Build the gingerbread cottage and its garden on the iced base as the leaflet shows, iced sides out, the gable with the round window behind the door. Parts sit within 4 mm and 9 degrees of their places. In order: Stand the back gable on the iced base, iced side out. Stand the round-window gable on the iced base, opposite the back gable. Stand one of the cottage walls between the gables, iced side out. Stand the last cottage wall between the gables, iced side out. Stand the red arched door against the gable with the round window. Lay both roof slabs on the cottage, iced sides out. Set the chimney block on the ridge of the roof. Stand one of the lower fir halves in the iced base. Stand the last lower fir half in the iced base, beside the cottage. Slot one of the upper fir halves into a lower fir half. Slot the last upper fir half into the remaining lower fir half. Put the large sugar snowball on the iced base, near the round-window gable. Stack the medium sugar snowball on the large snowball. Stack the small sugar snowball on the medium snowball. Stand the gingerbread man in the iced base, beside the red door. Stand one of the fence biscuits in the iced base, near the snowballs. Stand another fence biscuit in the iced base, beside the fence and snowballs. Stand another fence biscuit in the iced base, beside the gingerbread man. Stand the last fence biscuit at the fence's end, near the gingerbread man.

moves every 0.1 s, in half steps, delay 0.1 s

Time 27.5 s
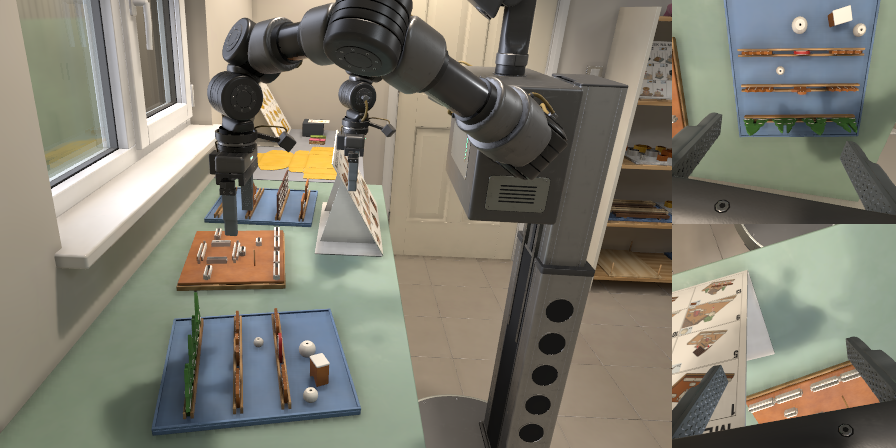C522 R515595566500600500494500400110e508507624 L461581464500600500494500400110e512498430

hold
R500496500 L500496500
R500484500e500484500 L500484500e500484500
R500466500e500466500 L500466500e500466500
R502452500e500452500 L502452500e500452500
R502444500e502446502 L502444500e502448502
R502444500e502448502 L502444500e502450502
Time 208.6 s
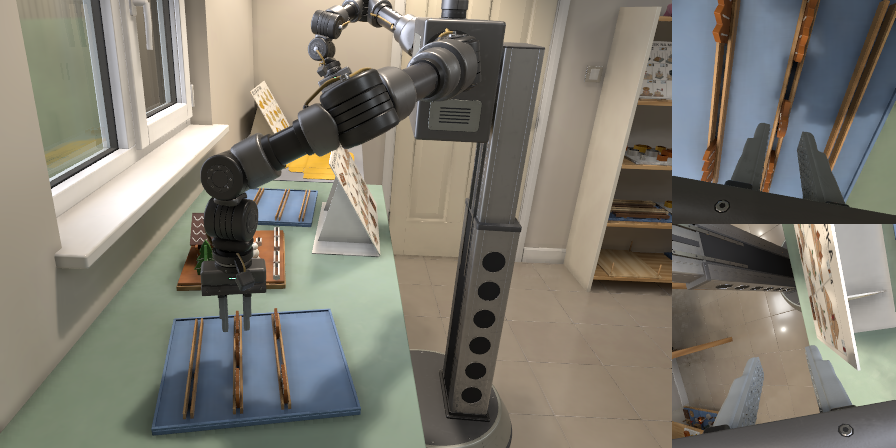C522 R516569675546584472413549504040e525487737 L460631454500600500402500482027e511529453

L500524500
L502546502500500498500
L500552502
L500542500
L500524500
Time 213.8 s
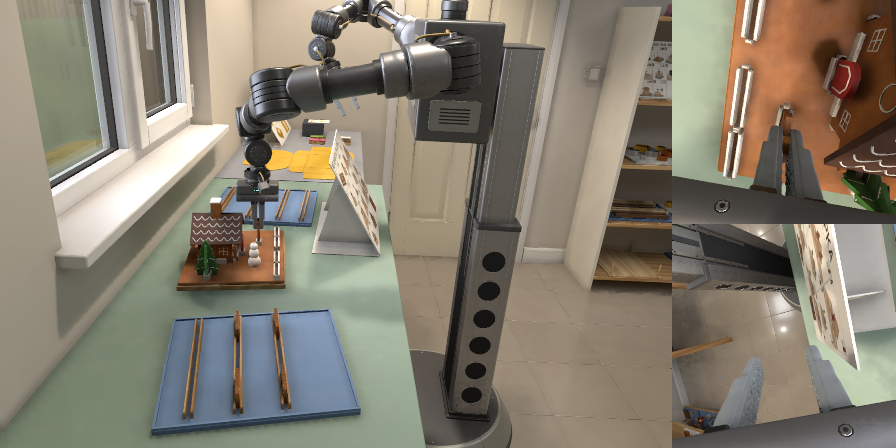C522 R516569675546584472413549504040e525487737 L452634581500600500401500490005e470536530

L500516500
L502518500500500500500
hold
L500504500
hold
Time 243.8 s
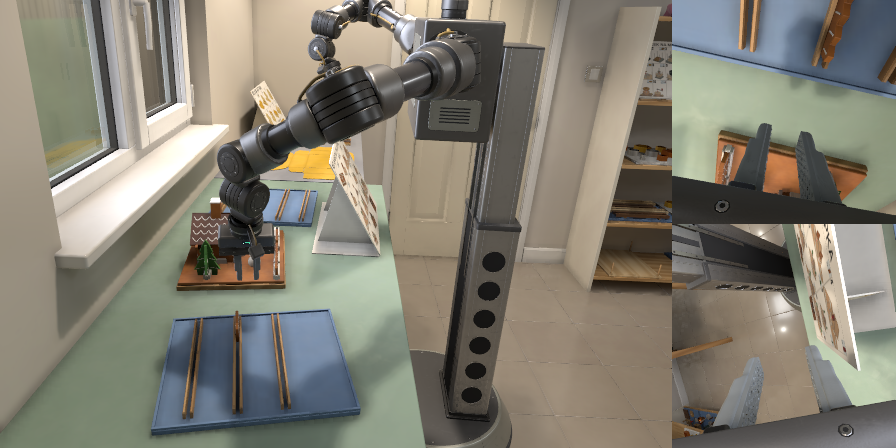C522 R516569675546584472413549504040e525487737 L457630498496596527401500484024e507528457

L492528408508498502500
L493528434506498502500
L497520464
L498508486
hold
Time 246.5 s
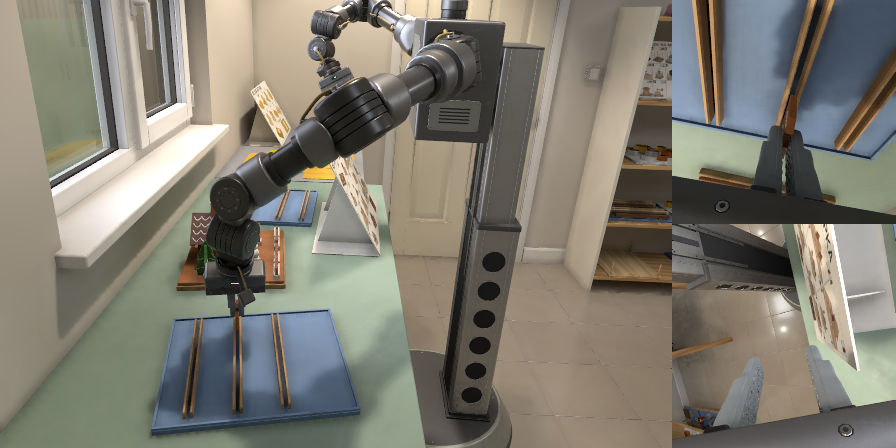C522 R516569675547584472413549504040e525487737 L456636479494594533402500482005e510531454

L506440600502502498500
L506456610502504498500e480482512
L506464614
L508466616500502500500
L508466614500502500500
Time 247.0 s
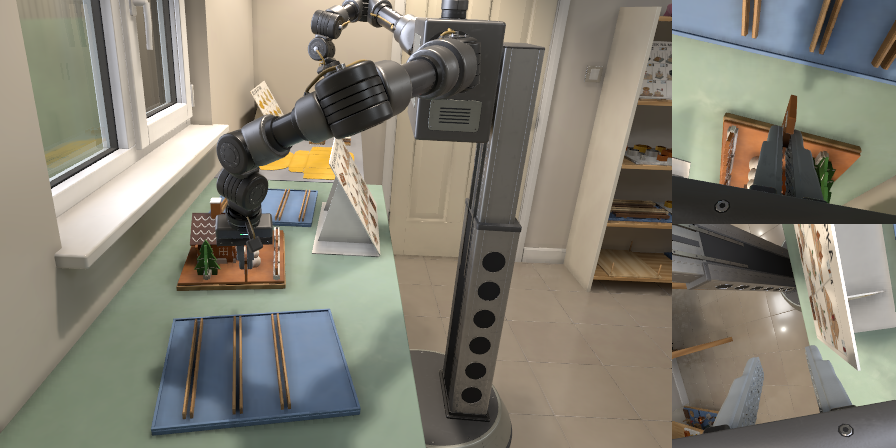C522 R516569675546584472413549504040e525487737 L457622503495594534401500484005e508525455

L508464612
L508466614e451490541
L508472618500502500500e445492551
L508478616500504500500e441494559
L508486618e441502565
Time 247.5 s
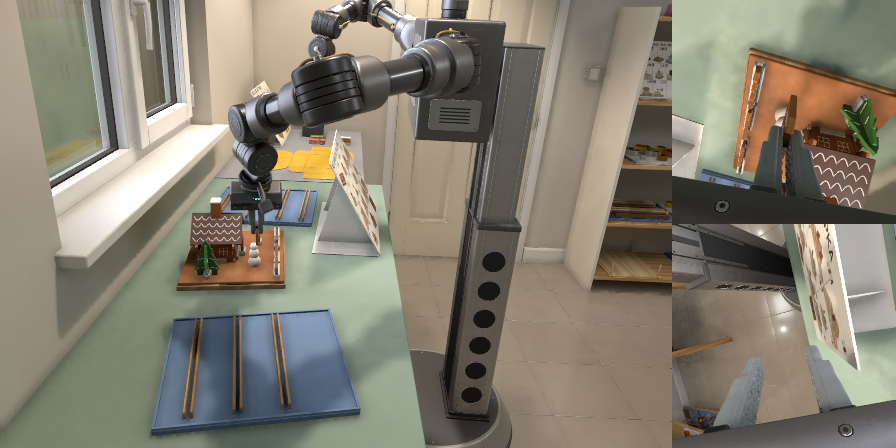C522 R516569675546584472413549504040e525487737 L459614532495594533401500485005e497524464

L508496618502502500500e441508573
L508500620502502500500
L508506616
L508510616500502500500
L508514618500504500500
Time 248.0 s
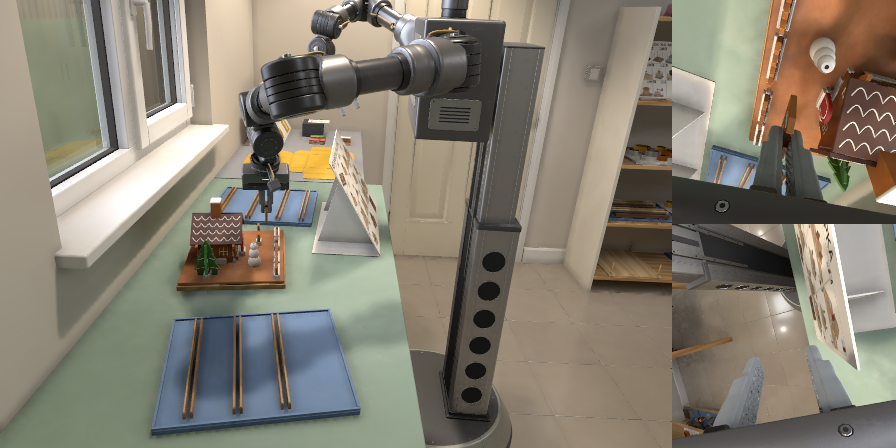C522 R516569675546584472413549504040e525487737 L461613561496594534401500487005e483526483

L508524616e456520607
L508536608
L508560592
L507578576
L503580550500502502500
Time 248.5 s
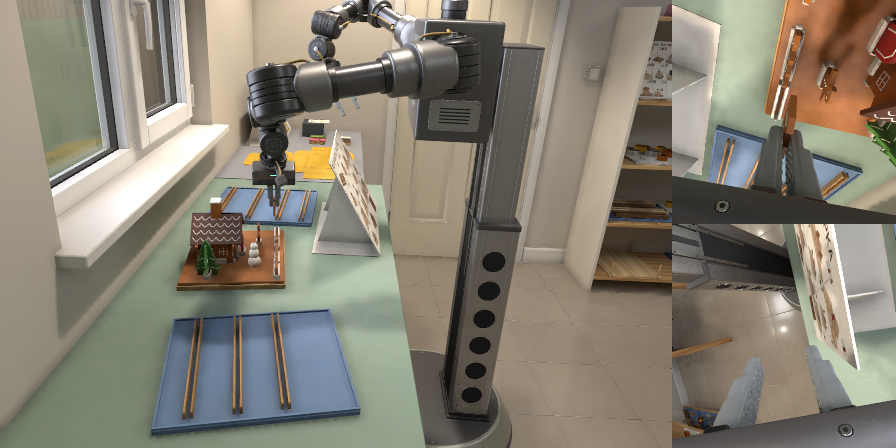C522 R516569675546584472413549504040e525487737 L463621589497594534401500489005e473533508

L501566532
L500540514
hold
hold
hold
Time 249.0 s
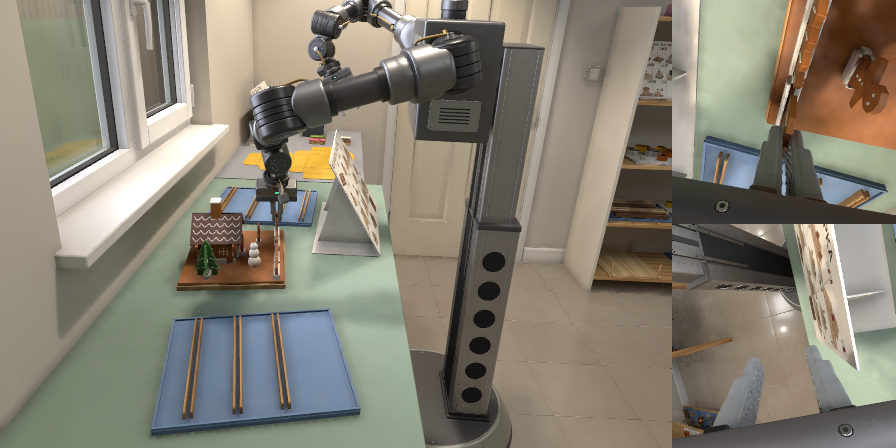C522 R516569675546584472413549504040e525487737 L463634597496594534401500490005e473543518

hold
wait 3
L500508498
L500516498500500498500
L500518500
L500514500
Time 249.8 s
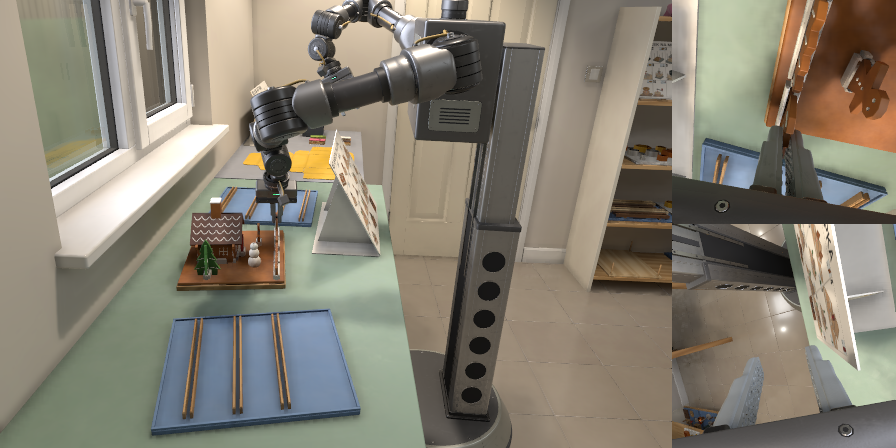C522 R516569675546584472413549504040e525487737 L463635596497594534401500490005e474544517

L502516500
L502518500
L500518500e502506504
L500516498
L500510498
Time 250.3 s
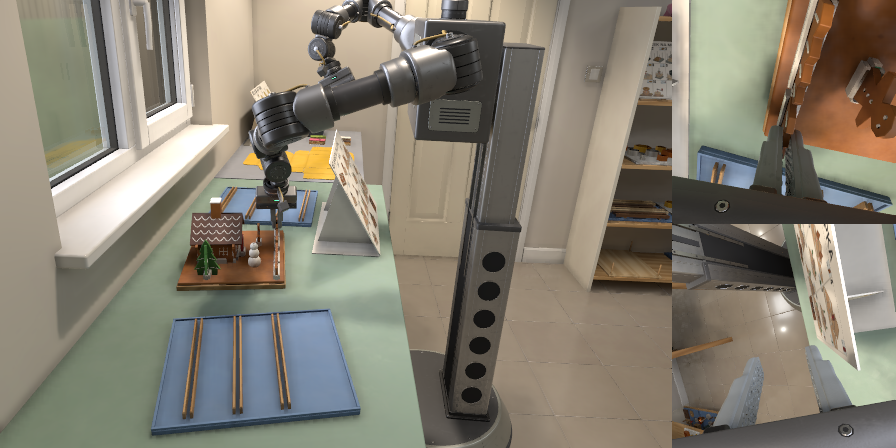C522 R516569675546584472413549504040e525487737 L463640597497594534401501490005e474547518

hold
hold
R490490510 L500502498500500500519
R476482522 L500498498
R457482535 L500484492
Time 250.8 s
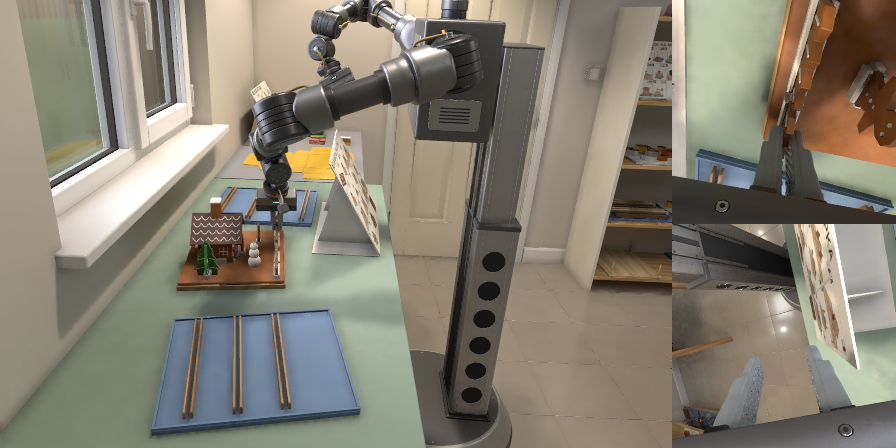C522 R515569675546584472413549504040e525487737 L463641597497594534401501490005e474547519

R443488547 L502462486
R437498555 L504436474
R437506555 L509418464
R451516545 L515410448e499434438
R465518531 L523414436500500500500e505432430
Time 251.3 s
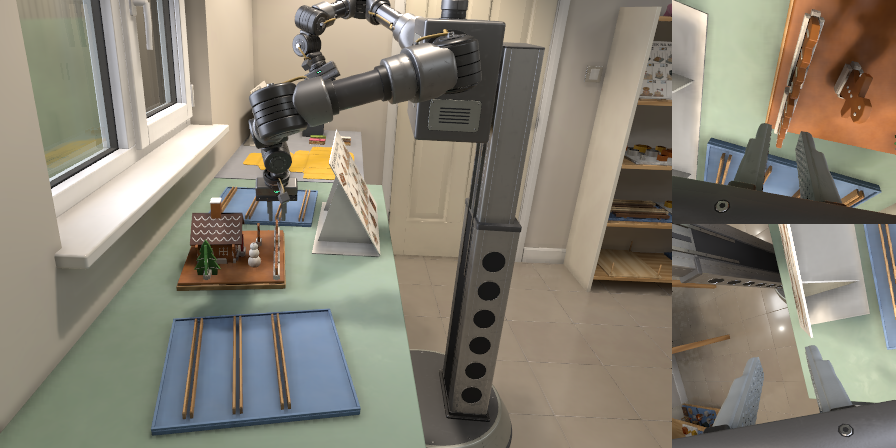C522 R502567687546584472413549504040e522484734 L464629592497594534401500490024e474540512

R484514516 L527418425
R494506506 L532422421
L532428417
L532432413
L534440409
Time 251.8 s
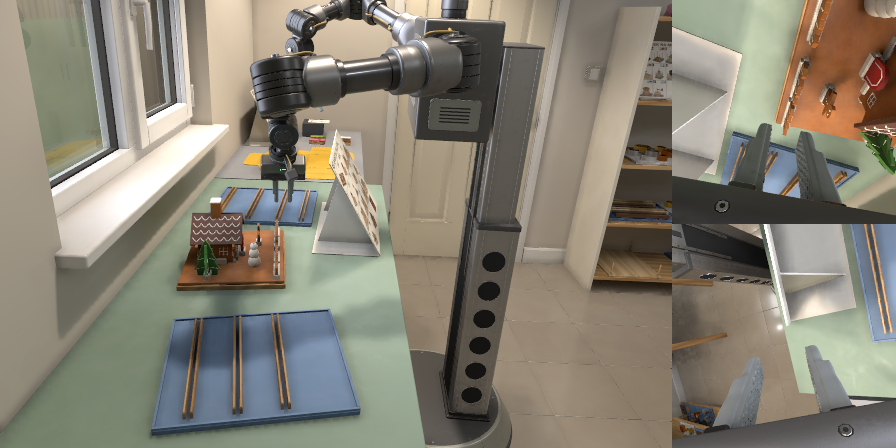C522 R497569691547584472413549504040e519485732 L470609574496594534401500489024e478525492

L534448409
L530466421
L525482436e543482439
L515494464
hold
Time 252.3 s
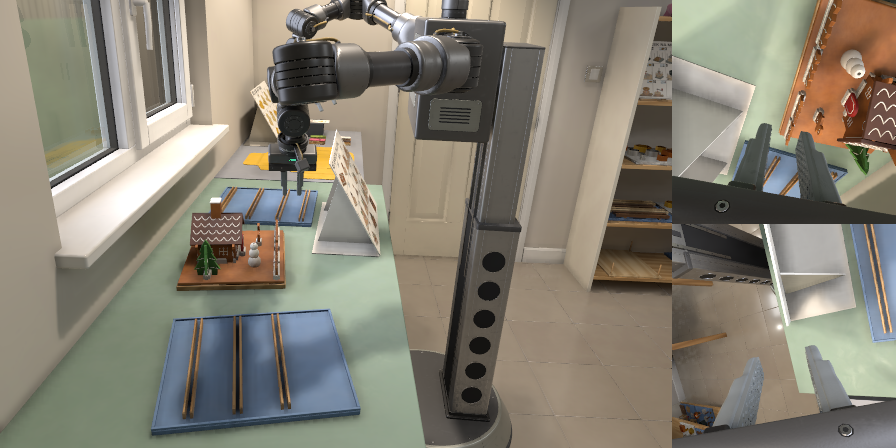C522 R497569691546584472413549504040e519485732 L478599553496594534401500489024e490518472

L500500500
hold
hold
hold
hold
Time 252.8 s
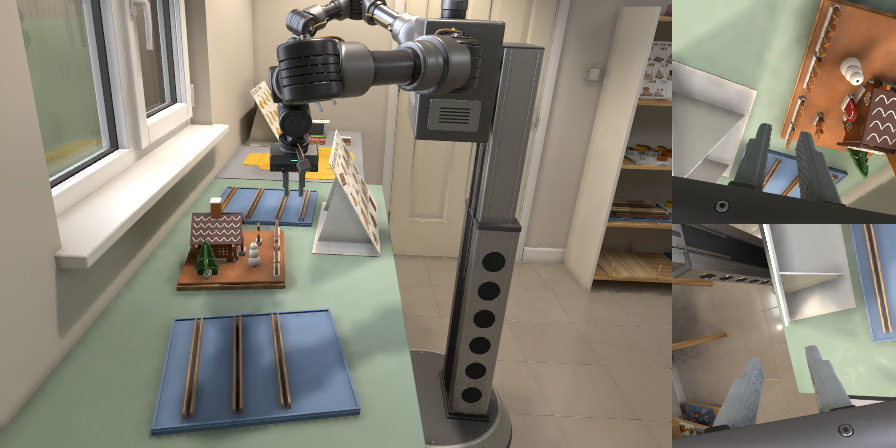C522 R497569691546584472413549504040e519485732 L478599552497594534401500490024e491517470

hold
L500500500
hold
hold
hold
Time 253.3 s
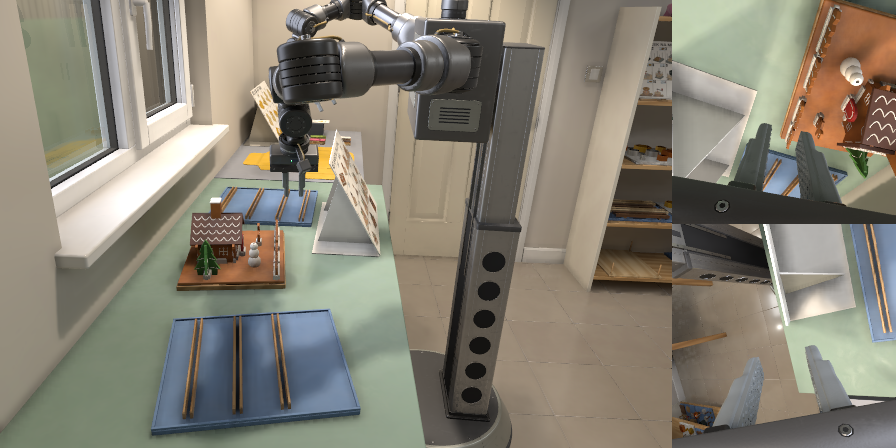C522 R497569691546584472413549504040e519485732 L479599552497594534401500490024e491517470

hold
hold
hold
hold
hold
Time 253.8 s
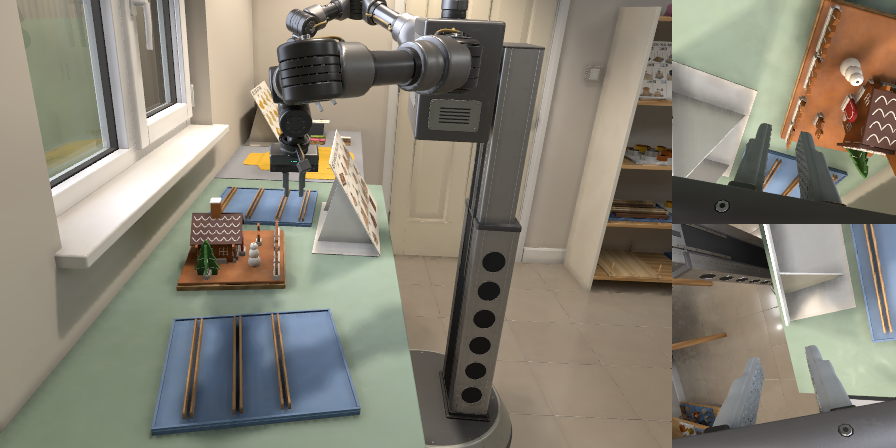C522 R497569691546584472413549504040e519485732 L479599552497594534401500490024e491517470

done
